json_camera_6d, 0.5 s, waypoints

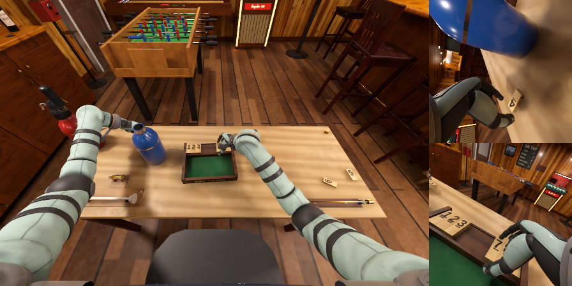R 22 19 659, -41 57 71, -6 -80 60, 38, tips 13 4 105, 13 74 106, 5 37 61. L -368 -55 712, -3 21 98, -100 8 -5, 20, tips 12 -16 104, 13 -62 105, 5 -37 62. Base. Head 0 46. Camera 581, 0 -60 -80
{"right": {"position": [0.022, 0.019, 0.659], "rotation": [-0.910, -0.203, -0.362, -0.062, -0.797, 0.601], "gripper": 0.038, "thumb": [0.013, 0.004, 0.105], "index": [0.013, 0.074, 0.106], "middle": [0.005, 0.037, 0.061]}, "left": {"position": [-0.368, -0.055, 0.712], "rotation": [0.084, 0.974, -0.209, -0.996, 0.076, -0.050], "gripper": 0.020, "thumb": [0.012, -0.016, 0.104], "index": [0.013, -0.062, 0.105], "middle": [0.005, -0.037, 0.062]}, "base": [0.000, 0.000, 0.000], "head": [-0.001, 0.800]}

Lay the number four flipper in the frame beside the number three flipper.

{"right": {"position": [0.024, -0.013, 0.620], "rotation": [-0.906, -0.201, -0.372, -0.070, -0.796, 0.601], "gripper": 0.042, "thumb": [0.013, 0.002, 0.105], "index": [0.013, 0.077, 0.106], "middle": [0.005, 0.037, 0.062]}, "left": {"position": [-0.367, -0.055, 0.712], "rotation": [0.089, 0.974, -0.209, -0.995, 0.078, -0.062], "gripper": 0.020, "thumb": [0.013, -0.017, 0.104], "index": [0.013, -0.062, 0.105], "middle": [0.006, -0.037, 0.062]}, "base": [0.000, 0.000, 0.000], "head": [-0.003, 0.802]}
